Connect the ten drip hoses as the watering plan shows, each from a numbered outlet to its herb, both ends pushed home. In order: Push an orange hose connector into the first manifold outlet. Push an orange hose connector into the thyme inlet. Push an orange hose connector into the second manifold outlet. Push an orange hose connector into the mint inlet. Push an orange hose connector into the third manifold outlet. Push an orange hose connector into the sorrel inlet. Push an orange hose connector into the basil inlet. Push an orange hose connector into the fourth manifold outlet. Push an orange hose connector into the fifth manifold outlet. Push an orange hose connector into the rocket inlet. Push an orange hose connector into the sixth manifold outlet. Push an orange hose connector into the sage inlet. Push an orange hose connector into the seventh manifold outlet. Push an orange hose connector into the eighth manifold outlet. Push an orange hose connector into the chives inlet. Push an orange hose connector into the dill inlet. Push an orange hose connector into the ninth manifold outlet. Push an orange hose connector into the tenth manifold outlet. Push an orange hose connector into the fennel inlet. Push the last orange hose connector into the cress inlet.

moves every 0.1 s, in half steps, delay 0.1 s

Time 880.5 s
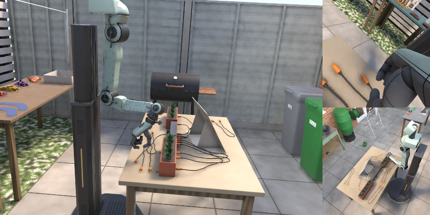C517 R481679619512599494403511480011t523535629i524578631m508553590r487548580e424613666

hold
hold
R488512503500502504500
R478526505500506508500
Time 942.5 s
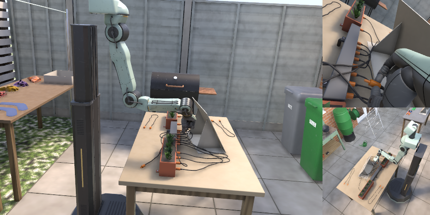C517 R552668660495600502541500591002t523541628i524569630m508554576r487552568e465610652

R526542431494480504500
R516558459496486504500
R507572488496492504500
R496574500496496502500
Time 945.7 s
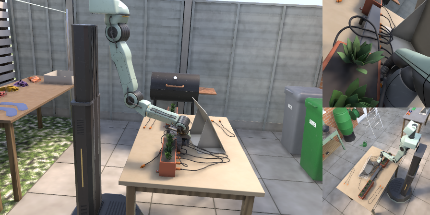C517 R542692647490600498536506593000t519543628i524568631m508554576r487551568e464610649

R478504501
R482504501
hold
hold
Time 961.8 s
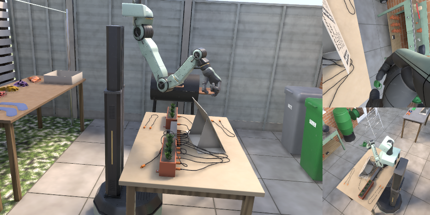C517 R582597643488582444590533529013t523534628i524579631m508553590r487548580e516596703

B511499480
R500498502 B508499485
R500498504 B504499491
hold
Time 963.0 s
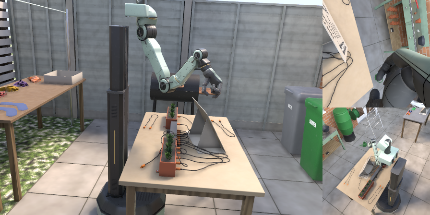C517 R580597635484582445592533523013t523534628i524579631m508553590r487548580e519596699

R500504500 B500500500
R500514500e500514500
R500530500e500532500
R500544500e498542502
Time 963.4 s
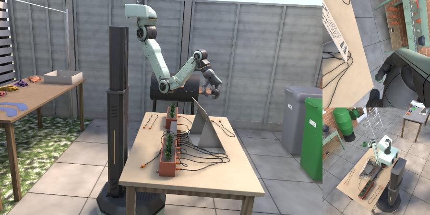C517 R580600635484582445592533523013t523534628i524579631m508553590r487548580e518597699

R500550500e496544504
R500546500e498542502
R500540500e500540500
R500538500e500540500
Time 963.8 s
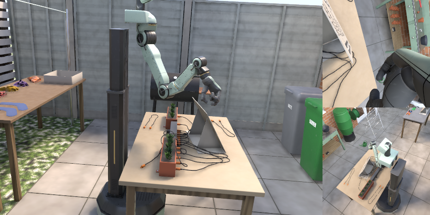C517 R580610634484582445592533523013t523534628i524579631m508553590r487548580e518607699

R500538500e500540500
R500532502e504538498
R500518502e505526494
R500504500
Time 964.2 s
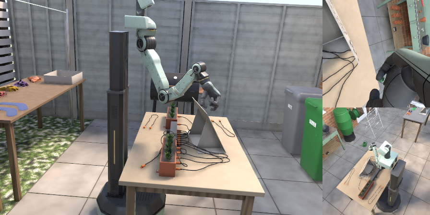C517 R580618635484582445592533523013t523534628i524579631m508553590r487548580e518616699

hold
hold
hold
R502502504
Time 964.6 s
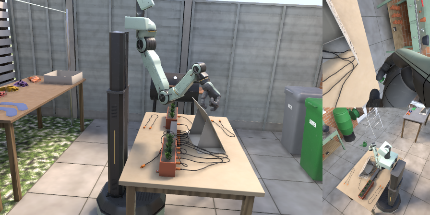C517 R580618635484582445592533523013t523534628i524579631m508553590r487548580e519617699

R515504517502502500500
R529506534504504498500
R541510555506504496500
R548516572508504495500
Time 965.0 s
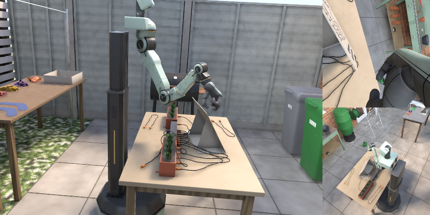C517 R585619640484584447593531521013t523534628i524579631m508553590r487548580e520617700

R554522588510506495500
R554524598512508495500
R549524602512508495500
R545524605511506493500
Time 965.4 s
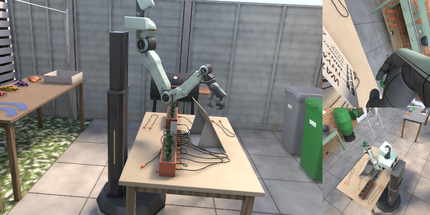C517 R596624660484588455595527519013t523534628i524579631m508553590r487548580e523619709

R543524607511506493500
R539524607512506495500
R537524607512506495500
R537524607512506495500
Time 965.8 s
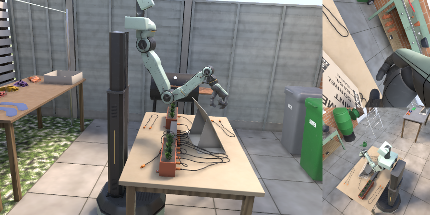C517 R606629684486592463596521516013t523534628i524579631m508553590r487548580e524622719

R533526610512506495500
R531526610512506495500
R531526608511504493500
R529528608513504493500
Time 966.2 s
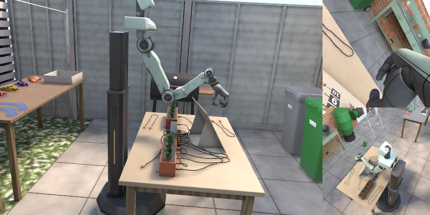C517 R614635709487595471598517512013t523534628i524579631m508553590r487548580e523623729

R529530610514504495500
R529532610512506495500
R527532608512506495500
R527534608512504495500
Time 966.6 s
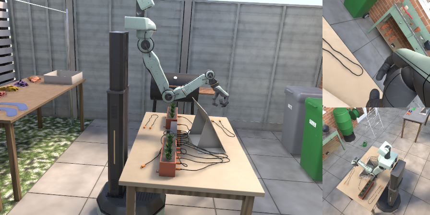C517 R621642734490597480599513509013t523534628i524579631m508553590r487548580e523624737

R529536606511504493500
R529538606513504493500
R529542604514504495500
R531546602512504495500
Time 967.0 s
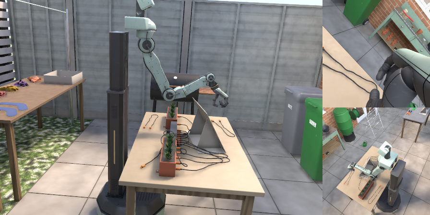C517 R627650758492599489599508507013t523534628i524579631m508553590r487548580e523624745

R531550600511504493500
R532554598513504493500
R534558595513504493500
R534564589513504493500
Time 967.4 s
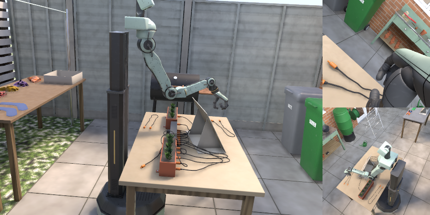C517 R634662780495600497600505504013t523534628i524579631m508553590r487548580e526622752

R535568579513504491500
R534572569513504491500
R531570554511502491500
R525566538511502491500
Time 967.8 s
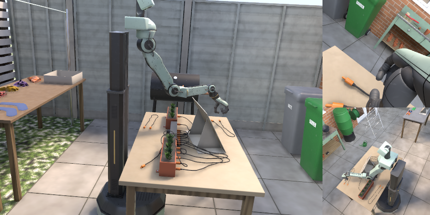C517 R642678798500600506600500501013t523534628i524579631m508553590r487548580e531618758

R518554521509504493500
R511540509508502495500
R504522502
R502506498
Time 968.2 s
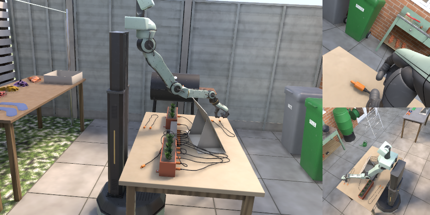C517 R645689803503599512600497500013t523534628i524579631m508553590r487548580e535614761

hold
hold
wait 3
R502500498
hold
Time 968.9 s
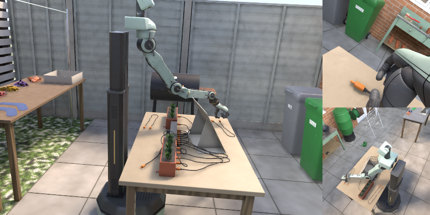C517 R645689803504599512600496500013t523534628i524579631m508553590r487548580e535614761

hold
hold
R499512512500500498500
R498524524
R499528530
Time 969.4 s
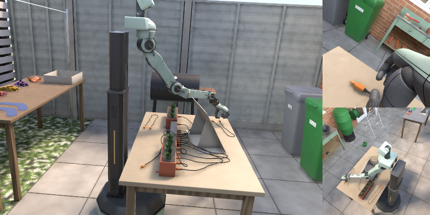C517 R646690804504599512600496500013t523534628i524579631m508553590r487548580e536614762

R500526528
R502524518
R499524508
R498520502
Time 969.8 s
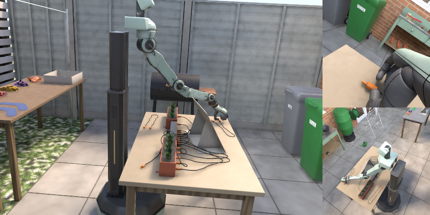C517 R646696809504599512600496500013t523534628i524579631m508553590r487548580e540609766

R498512500
R500506500
hold
Rt499501500
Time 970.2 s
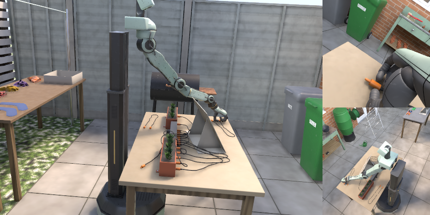C517 R645699810504599512600495500013t523534628i524579631m508553590r487548580e542607767

hold
Rt499501501i499499500
hold
Rt500500501
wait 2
Rt500502500i501496500
Rt500504500i501494500
hold
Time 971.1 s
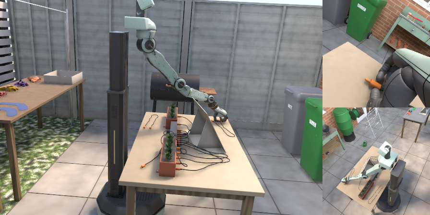C517 R645699810504599512600496500011t522535629i523578631m508553590r487548580e542607767

R500502500i500494500
Ri500494500
Rt500501500i501494500
Rt500498500i500499499
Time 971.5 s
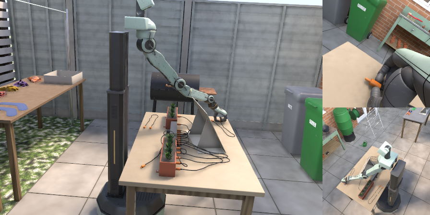C517 R645699810504599512600496500004t522539629i524571631m508553590r487548580e542607767

Rt501501498i501497497m500500498r500500498
Rt501505497i501494496m500499496r500500496
Rt501507497i502492496
R500498500i501494497m500500496r500500496
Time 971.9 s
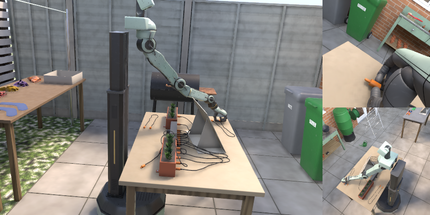C517 R645699810504599512600496500003t523539627i525568630m508553588r487548578e542607767

R500494500t501509497i501493497m500500496r500500497
R500488500m500500496r500500497
R500482500i501492497m500500496r500500497
R500474500t501508497m500500496r500501497
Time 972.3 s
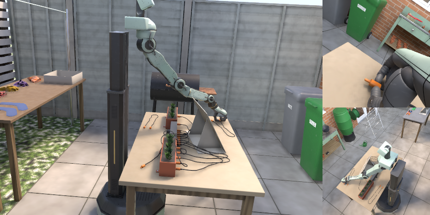C517 R645698810504599512600496500001t522540628i525568630m508552583r487548574e541608767

R500468500
R500470500m500500497r500501497
R500472500
R500482500m500501497r500501498
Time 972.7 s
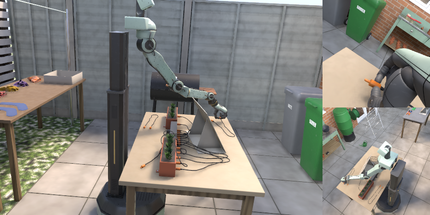C517 R645692810505599512600495500001t522540628i525568631m508552579r487549570e537611765

R500492500
Rm500501498r500502499
hold
hold
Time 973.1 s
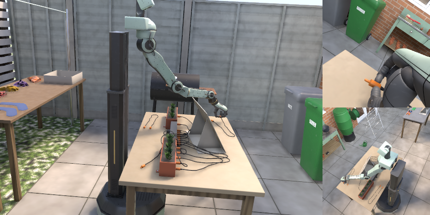C517 R645689810504599512600495500002t522540628i525568631m508553576r487551568e536612765

R494484499500496502500
R484466495500492504500
R473448490499486506500
R465436487497480508500
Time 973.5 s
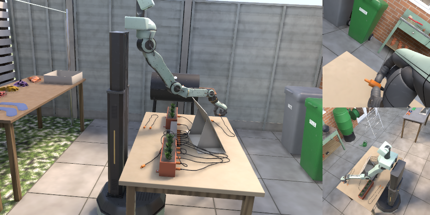C517 R643684809502599512600497504002t522540628i525567631m508554575r487552568e534614763

R450432482497472510500
R434436479497464514500
R418450477493458517500
R405464474491452517500
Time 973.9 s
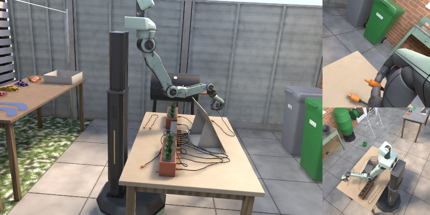C517 R630670805493599509596505527002t522540628i525567631m508554575r487552568e527620758

R397480471492450519500
R395492471490450519500
R395502469487450517500
R395510467487450517500
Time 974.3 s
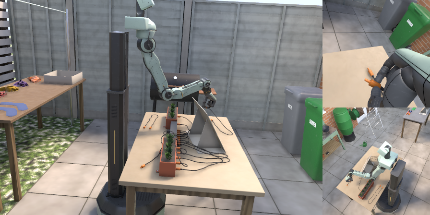C517 R607666798481598496579518559002t522540628i525567631m508554575r487552568e519625753

R398520462487450515500
R400530458487452513500
R402538456487452511500
R406546454487454511500
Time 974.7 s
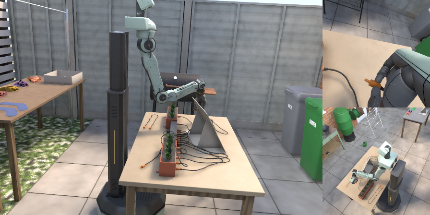C517 R584671789478595479550530581002t522540628i525567631m508554575r487552568e508629749

R412554455487458509500
R416560457486460505500
R429562462490468505500
R447558468494478502500
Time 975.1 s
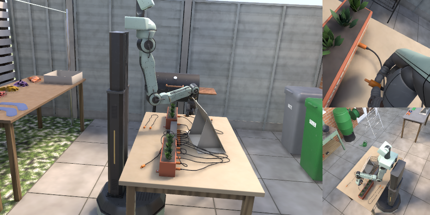C517 R565683779483592464521540589002t522540628i525567631m508554575r487552568e495633745

R466548477496486502500
R479536486496490500500
R489522493
hold
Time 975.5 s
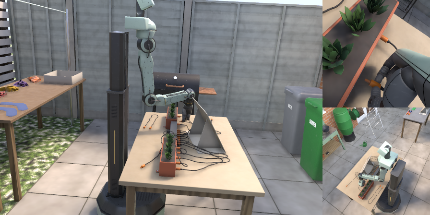C517 R558692774487590459512542590002t522540628i525567631m508554575r487552568e487634742

hold
hold
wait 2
R490498501
R482498502
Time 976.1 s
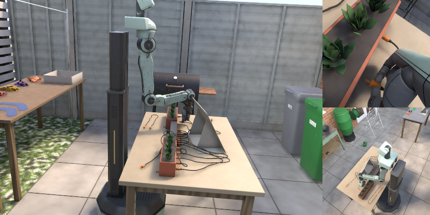C517 R558693774487590459512542590002t522540628i525567631m508554575r487552568e486634742

R482500502
R486500501
R490500501
R492500501
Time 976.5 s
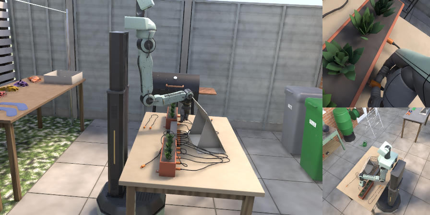C517 R555692775487590459512542590002t522540628i525567631m508554575r487552568e483635741

R494500501
hold
hold
R496500498502504500500t503510496i502490494m500500501
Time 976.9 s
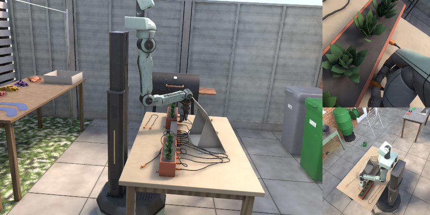C517 R554692775487590459512542590002t522540628i524568631m508554575r487552568e482635741

R494500499502508498500t504518492i504483490m500500502r500499501
R490500499500508496500t504522488i504479486m500500501
R488500499500508496500r499500500
R484502499500508496500t505523488i505478486
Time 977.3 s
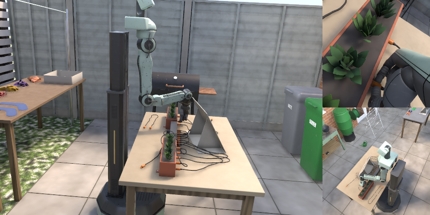C517 R553692774486591460517542589000t522541628i525567630m508554577r487551569e480635740

R484502497500508496500t505522489r500501499
R484500497500508496500m500500499
R480500498498508496500
R478502498
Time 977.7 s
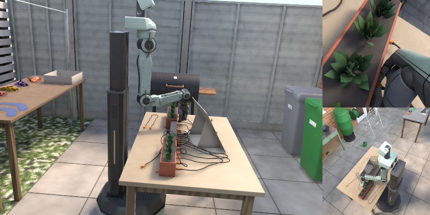C517 R552692774486591462524541588000t520542627i524567631m508554576r486552568e477635739

R476504498t505521489i505477485
R480502500
R480502498
R480502498
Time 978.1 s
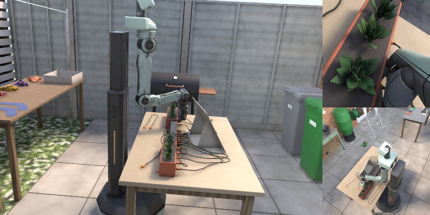C517 R550692775486591461526541587000t519542627i524568631m508554576r487552568e475635738

hold
hold
R496502498t504511495i503487493
R508500499t501500500i500499500
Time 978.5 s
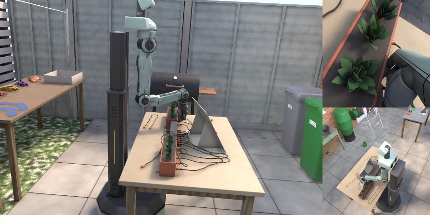C517 R550692775486591461526541587000t518543627i524568631m508554576r487552568e474635738

R508500499t499500500i499500500
R506500499t499500500i499501500
R506500501t499500499i499501499
R506496501t500499499
